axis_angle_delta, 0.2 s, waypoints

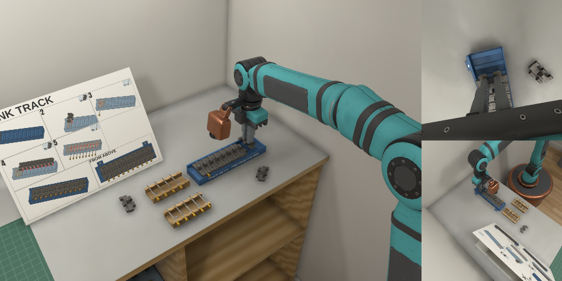R 741 94 64, 0 0 -100, -96 -29 0, 11. Camera -109 496 824, 73 -24 -64, -32 -95 0

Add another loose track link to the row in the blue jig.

position: 0.0 0.0 -0.3; rotation: 0.17 -0.40 -0.90 0.1; gripper: 0.0
